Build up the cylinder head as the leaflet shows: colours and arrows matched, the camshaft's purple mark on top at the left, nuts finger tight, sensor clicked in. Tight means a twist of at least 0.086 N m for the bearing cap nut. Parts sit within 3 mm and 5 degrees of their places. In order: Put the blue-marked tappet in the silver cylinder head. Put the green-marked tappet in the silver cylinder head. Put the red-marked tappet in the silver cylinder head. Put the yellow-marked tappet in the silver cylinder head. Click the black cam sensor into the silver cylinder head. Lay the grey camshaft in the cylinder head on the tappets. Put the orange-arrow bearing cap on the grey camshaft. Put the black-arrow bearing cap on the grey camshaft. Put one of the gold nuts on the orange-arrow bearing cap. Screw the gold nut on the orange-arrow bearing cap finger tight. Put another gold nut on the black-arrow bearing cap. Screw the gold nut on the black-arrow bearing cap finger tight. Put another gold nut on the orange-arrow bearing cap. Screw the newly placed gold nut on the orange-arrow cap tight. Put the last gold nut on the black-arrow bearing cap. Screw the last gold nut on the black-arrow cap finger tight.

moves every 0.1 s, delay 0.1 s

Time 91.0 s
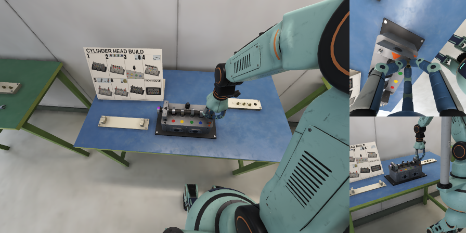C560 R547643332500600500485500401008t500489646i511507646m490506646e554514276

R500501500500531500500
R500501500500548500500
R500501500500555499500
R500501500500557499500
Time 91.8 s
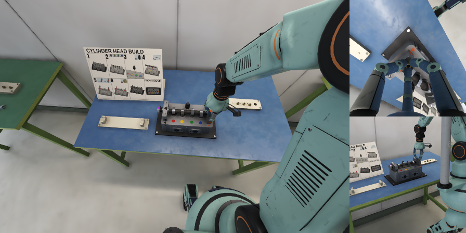C561 R547643332500600500400500497008t500489646i511506646m490506646e554514276

R499501499500557499500
R499501499500557499500
R499501500500557500500
R499501500500557500500
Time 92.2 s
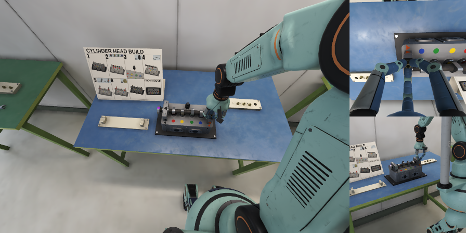C561 R547643331500600500433500574008t500489646i511506646m490506646e554514276

R499501500500557499500
R499501500500558499500m509493495
R499501500500558500500
R499501500500557500500
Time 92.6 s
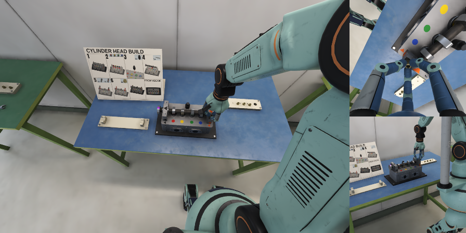C560 R547643331500600500501500600008t500489646i511506646m489506646e554514276

R499501500500556499500
R499501500501558499500
R499501500501557499500
R499501500500557500500
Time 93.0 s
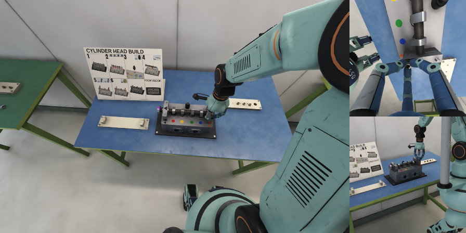C561 R547643331500600500582500557008t500489646i511506646m489506646e554514276

R499501501500557500500
R500501501500557499500
R500501501500558499500
R500501500500553500500
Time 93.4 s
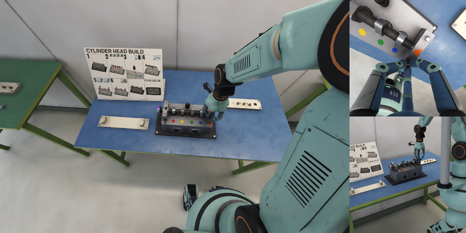C560 R547643332500600500597500475008t500489646i511507646m489506646e554515276

R500501500501534500500
hold
Ri490493494m511494494
hold
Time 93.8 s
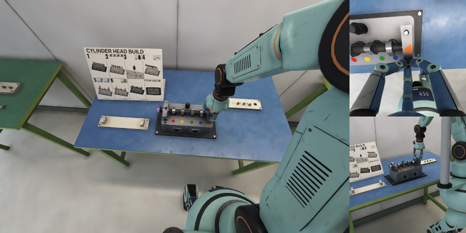C560 R547643332500600501579500439008t500489646i511507646m489506646e554514276

Rt500506497i492494496m508495496
R500500500499498500500t500502499i497498499m503498499
R500499500499492500500t500499500i501501500m499500500
R501499500500473500500t500497500i502502500m497501500
R500499500500453500500t500495500i504502500m496503500
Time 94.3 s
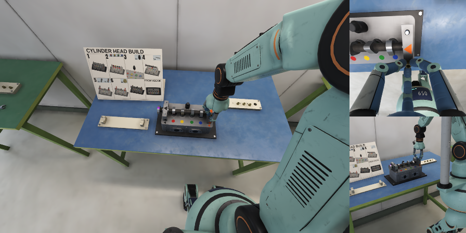C561 R547643332500600500585500448011t500488647i512508647m488506647e554514276

R500500500500444501500t500494500i505502500m496503500
R500500500500442501500i503501500
R501500500500443501500t500498500m499501500
R500500500500441501500
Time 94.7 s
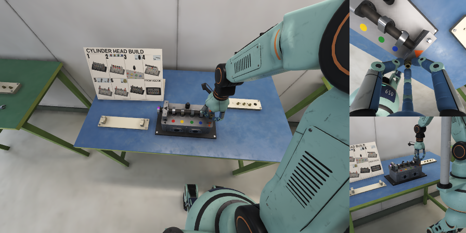C561 R547642332500600500596500527021t500481647i516509647m484509647e554514276

R500500500500442500500
R500500500500443500500
R500500500499442501500
R500500500499442501500
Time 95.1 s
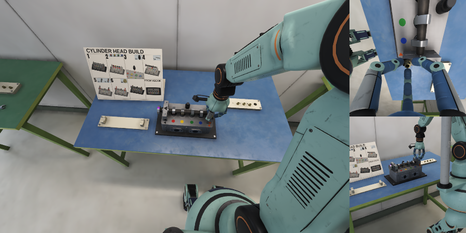C561 R547642332500600500540500592021t500481647i516509647m484509647e554514276

R500500500500442501500
R500500500500442501500
R500500500500442500500
R500500500500442500500
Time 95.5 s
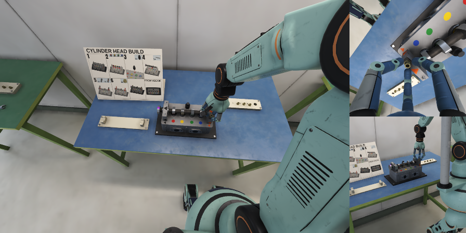C561 R547642332500600500456500590021t500481647i516509647m484509647e554514276

R500500500500441501500
R500500500500441501500
R500500500500442500500
R500500500500443500500
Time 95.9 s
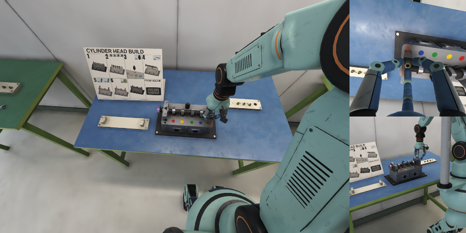C561 R547642332500600500403500523021t500481647i516509647m484509647e554514276

R500500500500443500500
R500500500500442501500
R500500500500442501500
R500500500500443500500
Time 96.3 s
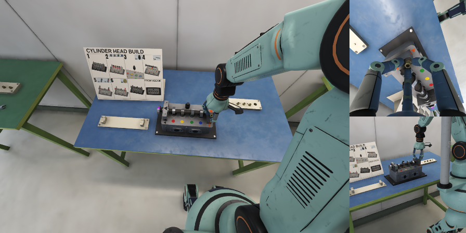C561 R547642332500600500414500449021t500481647i516509647m484509647e554514275

R500500500500443500500
R500500500500446500500
R500500500500467500500
hold
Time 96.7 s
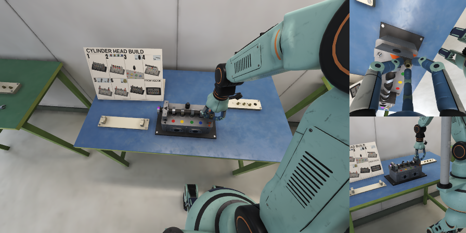C561 R547642332500600500487500401021t500481647i516509647m484509647e554514276

R500500500500498500500
hold
hold
R500501500500501500500t500505500i496498500m505497500
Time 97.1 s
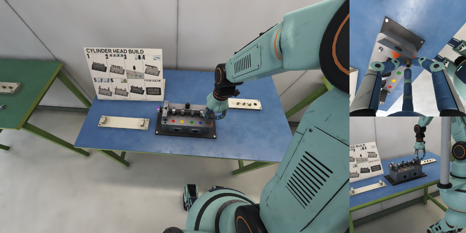C561 R547642332500600500492500400021t500481647i516509647m484509647e554514276

R500501500500503500500
R500500499500507500500t500505500i496497500m505497500
R500500499500514500500t500505500i495497500m505497500
R500500500500531500500t500503500m505497500
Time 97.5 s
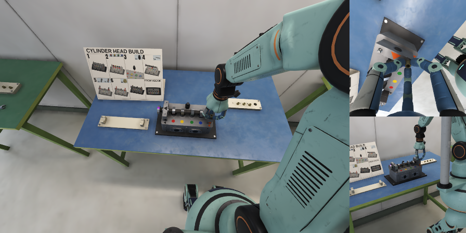C561 R547643331500600500484500401012t500486647i513507647m488507647e554514275

R500500500500548500500t500502499i498499499m503498499
R500500500500556499500t500505497i494497496m506496496
R500501500500557499500t500509495i490495494m510493493
R500501500500557500500t500510495i488494493m512492492
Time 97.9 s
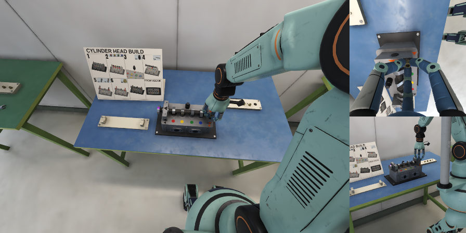C561 R547643332500600500423500436009t500487647i512506647m490506647e554514276

R500500500500556500500m511493493
R500500500500557499500
R500500499500557499500i489495494
R500500499500558499500
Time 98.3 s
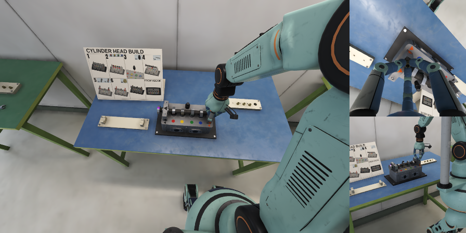C561 R547643332500600500401500515008t500487647i511506646m490506647e554514276

R500500499500558500500
R500500500500557500500
R500500500500556499500
R499500500500557499500
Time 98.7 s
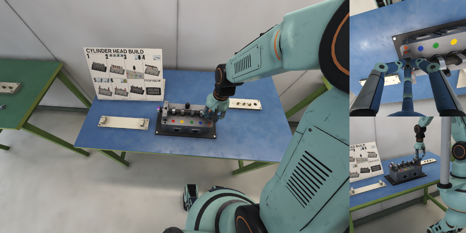C561 R547643332500600500448500585008t500488647i511506646m490506647e554514276

R499500500500558500500
R500500500501558500500
R500500500501558499500i491494495
R499499500500557499500
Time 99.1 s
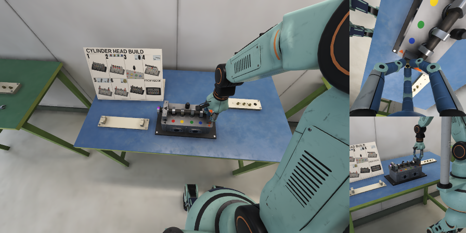C561 R547643332500600500532500595008t500488647i510506646m490506647e554514276

R499500500500557500500
R500500500500557500500
R500499500500556499500
R499500500500557499500
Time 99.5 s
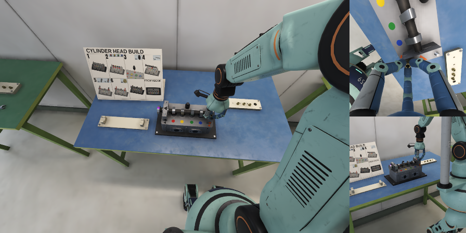C561 R547643331500600500588500547008t500488647i511506646m490506647e554514276

R499500500501557499500
R500500500501558499500
R500500500500553500500
R500500500500533500500
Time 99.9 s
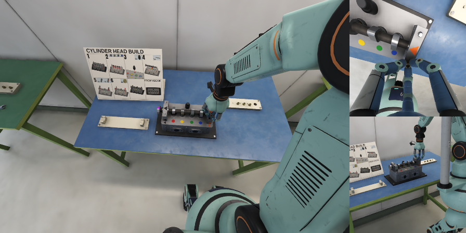C561 R547643331500600500589500455008t500488646i511506646m490506647e554514276

hold
R500499500500502500500
hold
R500500500500499500500t500506497i492495496m508494495
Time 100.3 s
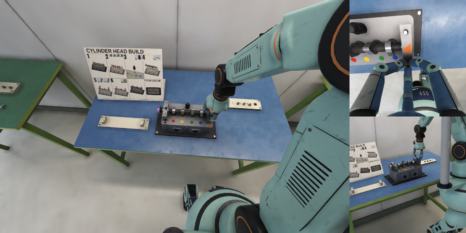C561 R547643331500600500579500438008t500488646i511506646m490506647e554514276

R500500500500497500500t500502499i497498499m503498499
R500499500500492500500t500499500i501501500m499501500
R500499500500473500500t500497500i503502500m497502500
R500500500500453500500t500495500i504502500m496503500
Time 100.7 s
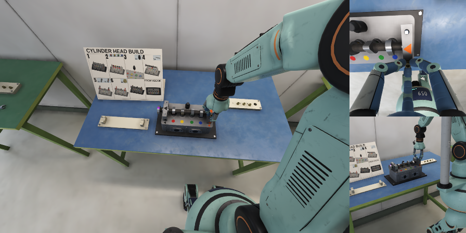C561 R547643331500600500585500448011t500486647i512507647m489507647e554514276

R500500500500445501500t500495500i505502500m495503500
R500500500500443501500t500497500i502501500
R500500500500442501500m498500500
R500500500500443500500
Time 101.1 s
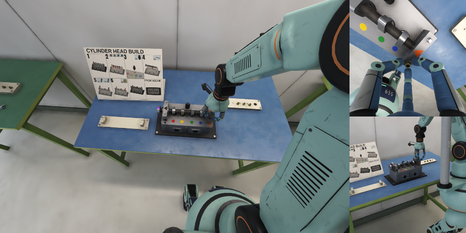C561 R547643331500600500599500517021t500482647i516509647m484510647e554514276

R500500500500443500500
R500500500499443501500
R500500500499443501500
R500500500500442501500
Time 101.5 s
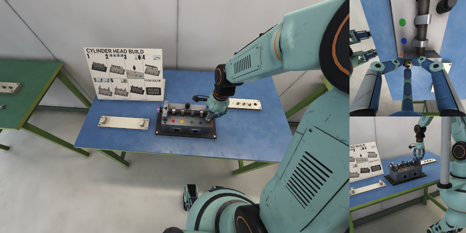C561 R547643331500600500551500586021t500481647i516509647m484509647e554514276

R500500500500442501500
R500500500500443500500
R500500500500442500500
R500500500500443501500
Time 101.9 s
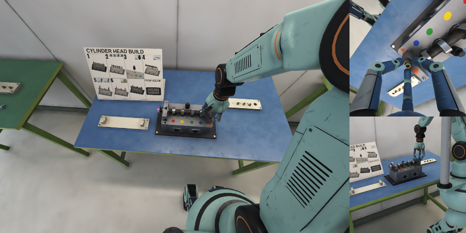C561 R547643331500600500456500590021t500481647i516509647m484509647e554514276

R500500500500443501500
R500500500500443500500
R500500500500442500500
R500500500500442500500
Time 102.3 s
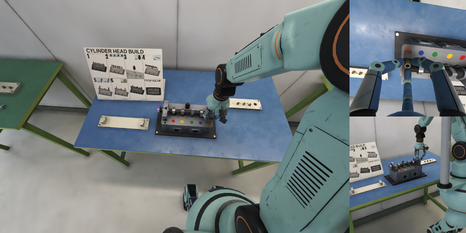C561 R547643331500600500403500525021t500481647i516509647m484509647e554514276

R500500500500442500500
R500500500499442500500
R500500500499443501500
R500500500500442501500
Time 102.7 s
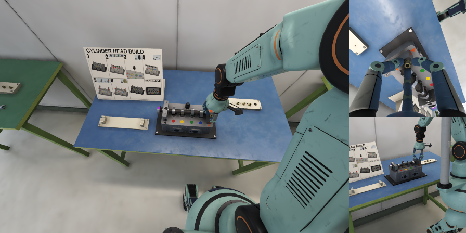C561 R547643331500600500412500452021t500481647i516509647m484509647e554514276

R500500500500443501500
R500500500500446500500
R500500500500467500500
R500500500500488500500
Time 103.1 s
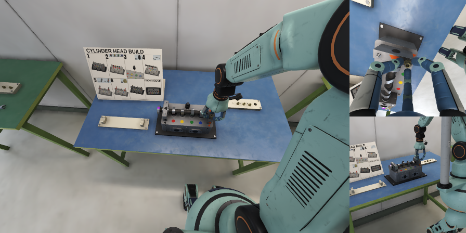C561 R547643331500600500479500402021t500481647i516509647m484509647e554514276

hold
hold
R500500500500501500500t500505500i495498500m506497500
R500500500500502500500
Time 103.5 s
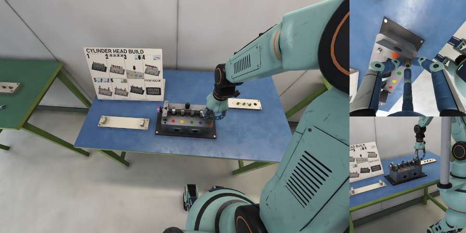C561 R547643331500600500490500401021t500481647i516509647m484509647e554514276

R500500500500507500500t500505500i495497500m506497499
R500500500500514500500t500505500i495497500m506497499
R500501500500531500500t500501499i498499499m502499499
R500501500500548500500t500504497i494497496m506496496
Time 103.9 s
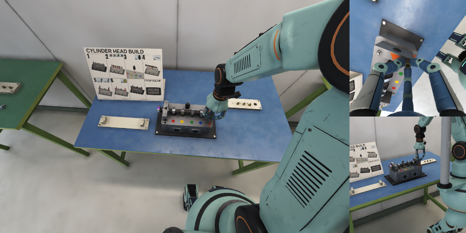C561 R547643331500600500472500404010t500487647i512507648m489507648e554514276

R500501500500556499500t500507496i490495494m510494494
R500500500500556499500t500509496i488494493m511493493
R500500500501557499500i489494494
R500500500501557499500
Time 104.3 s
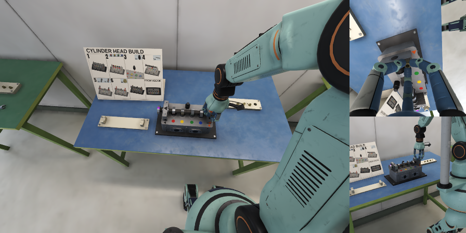C561 R547643331500600500410500455008t500487646i511506646m490506646e554514276

R500500500500557500500
R500500500500558500500
R500500500500558499500
R500500500500557499500
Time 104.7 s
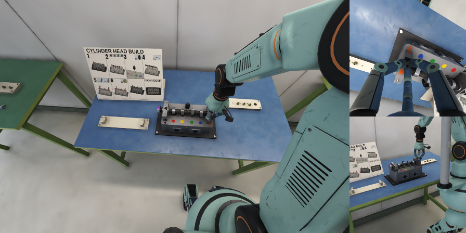C561 R547643332500600500408500539008t500487646i511506646m490506646e554514276

R500500500500556500500
R500500500500557500500
R500500500500557500500
R500500500500557499500
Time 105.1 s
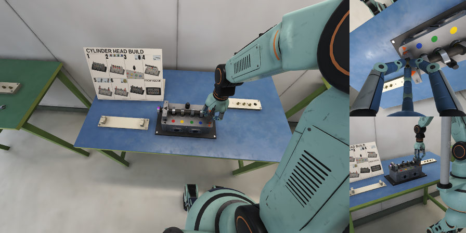C561 R547643332500600500470500595008t500487646i510506646m490506646e554515276

R500500499500556499500
R499500500501557499500
R500500500501558500500
R500500500500557500500
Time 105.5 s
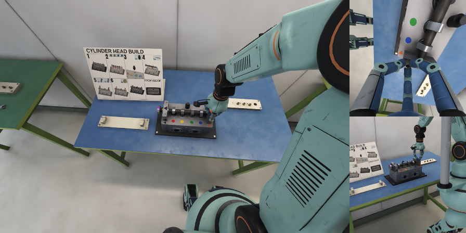C561 R547643332500600500553500585008t500488646i510506646m490506646e554515276

R500500500500557499500
R499500500500557499500
R499499500501558499500
R500500500501557500500
